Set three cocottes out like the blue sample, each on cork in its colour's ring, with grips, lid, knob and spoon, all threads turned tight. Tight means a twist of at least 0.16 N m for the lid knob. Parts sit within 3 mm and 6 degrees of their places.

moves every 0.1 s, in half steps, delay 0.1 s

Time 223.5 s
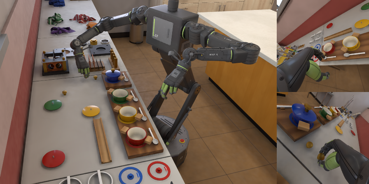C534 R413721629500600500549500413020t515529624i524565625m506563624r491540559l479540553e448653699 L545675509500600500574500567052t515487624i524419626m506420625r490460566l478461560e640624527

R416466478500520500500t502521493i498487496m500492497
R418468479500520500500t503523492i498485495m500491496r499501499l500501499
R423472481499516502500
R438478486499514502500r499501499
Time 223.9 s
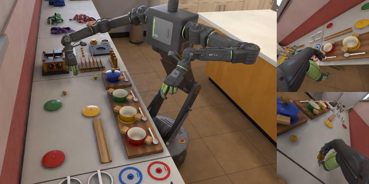C534 R395714624501600500537499407019t515529624i524564625m506563624r490541557l478541552e444652686 L545675508500600500574500567052t515487624i524419626m506420625r490460566l478461560e640624527

R457482489501510503500r500501499
R477490497502506501500
hold
hold
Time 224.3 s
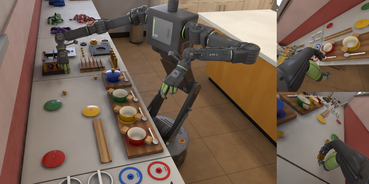C534 R385711622501600500529499404019t515529624i524564625m506563624r490542556l478542551e441650673 L545675508500600500574500567052t515487624i524419626m506420625r490460566l478461560e640624527

hold
R502496501499500502500 B502502500
R502496501 B508506500
B517513500
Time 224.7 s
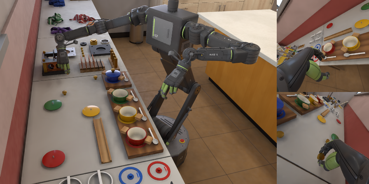C534 R385711622500600499529499404019t515529624i524564625m506563624r490542556l478542551e441650672 L545675508500600500574500567052t515487624i524419626m506420625r490460566l478461560e640624525

B526520500
B533527500
B539532500
B545536500
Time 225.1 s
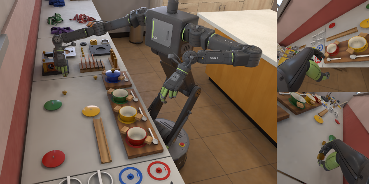C534 R383711609500600499529499404019t515529624i524564625m506563624r490542556l478542551e439650660 L543675496500600499574500567052t515487624i524419626m506420625r490460566l478461560e638624514

B549539500
B551541500
B551541500
B550540500
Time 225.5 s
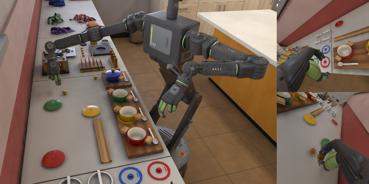C534 R378711579500600500529499404019t515529624i524564625m506563624r490542556l478542551e433650626 L538675465500600500574500567052t515487624i524419626m506420625r490460566l478461560e633624480

B548539500
B544536500
B539531500
B533526501
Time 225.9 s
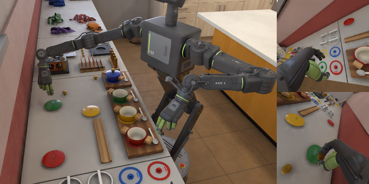C534 R374711555500600500529500404019t515529624i524564625m506563624r490542556l478542551e431650607 L534676441500600500574500567052t515487624i524419626m506420625r490460566l478461560e630624461

B525520500
B516513500
B508506500
hold
